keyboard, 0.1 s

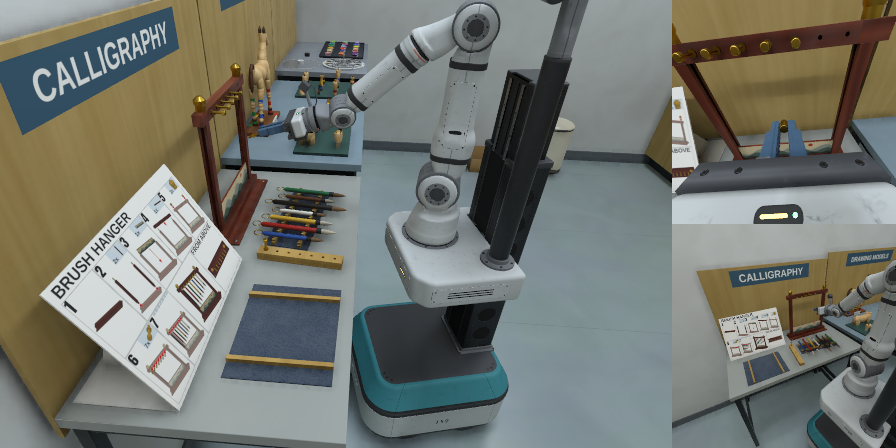R -188 438 1098, -96 28 5, 6 2 100, 11. Base. Camera 687, 1 56 83, 100 -2 0

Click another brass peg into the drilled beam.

> a2 r13 w12 i1 j4 x11
